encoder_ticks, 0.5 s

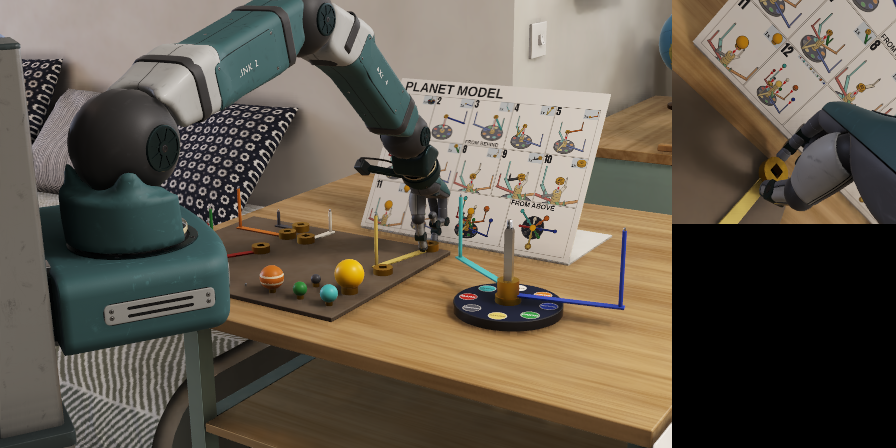R joints -33 67 65 12 0, 663 409 845, -1 0 -100, 84 54 -1, 15, tips 15 25 124, 15 67 125, 7 43 73. Torso joints 677. Base. Camera -169 -1032 1372, 40 87 -29, 91 -42 -3
1673,2807,2784,2186,2048,15,15,25,124,15,67,125,7,43,73,677,0,0,2048

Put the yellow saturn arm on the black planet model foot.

1680,2726,2856,2190,2049,0,16,39,122,17,55,122,7,43,68,677,0,0,2048
